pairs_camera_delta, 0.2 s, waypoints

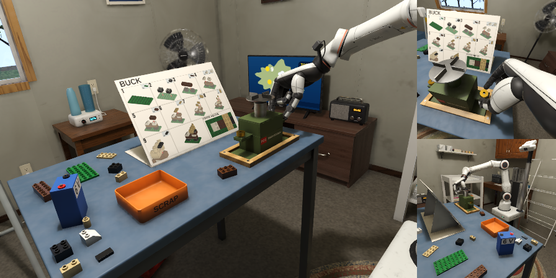R 248 -92 970, -32 95 5, -62 -25 75, 16, tips 20 40 177, 22 93 178, 10 63 95, -14 59 84, -31 58 76. Base. Camera 398, -9 -92 -37

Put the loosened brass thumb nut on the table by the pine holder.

position x=+0 y=+0 z=-2 rotation rx=+2.1 ry=+13.5 rz=+5.2 grip=+1 thumb thumb_x=+1 thumb_y=-1 thumb_z=+0 index index_x=+0 index_y=+0 index_z=+0 middle middle_x=-1 middle_y=+0 middle_z=+6 ring ring_x=+0 ring_y=-2 ring_z=+7 little little_x=+1 little_y=-3 little_z=+7 | base forward=+0 left=+0 turn_left=+0.0
